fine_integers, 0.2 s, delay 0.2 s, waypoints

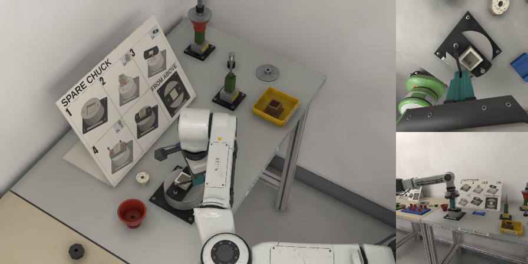R 783 -334 93, -3 -2 -100, 42 -91 0, 4. Base. Camera 725 520 1320, 4 -64 -77, -100 -7 0
78310,-33418,9310,30590,6802,-566,399,0,0,0

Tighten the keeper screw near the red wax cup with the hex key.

78116,-30256,9857,31380,-1698,-2133,0,-2,-4,1
